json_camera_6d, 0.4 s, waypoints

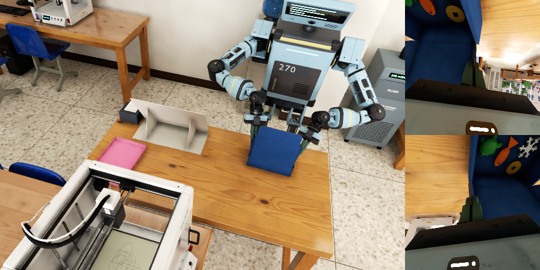R 266 9 1523, -7 96 29, 100 6 6, 3. L 504 85 1494, -53 85 -6, 78 45 -43, 3. Base. Camera 1219, 6 -72 -69
{"right": {"position": [0.266, 0.009, 1.523], "rotation": [-0.045, -0.289, 0.956, 0.996, 0.057, 0.063], "gripper": 0.003}, "left": {"position": [0.504, 0.085, 1.494], "rotation": [0.340, 0.274, 0.900, 0.779, 0.454, -0.432], "gripper": 0.003}, "base": [0.000, 0.000, 0.000]}

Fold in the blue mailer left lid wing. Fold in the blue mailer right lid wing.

{"right": {"position": [0.286, 0.010, 1.530], "rotation": [0.288, -0.136, 0.948, 0.920, 0.314, -0.235], "gripper": 0.004}, "left": {"position": [0.490, 0.082, 1.508], "rotation": [0.086, 0.260, 0.962, 0.961, 0.232, -0.148], "gripper": 0.004}, "base": [0.000, 0.000, 0.000]}
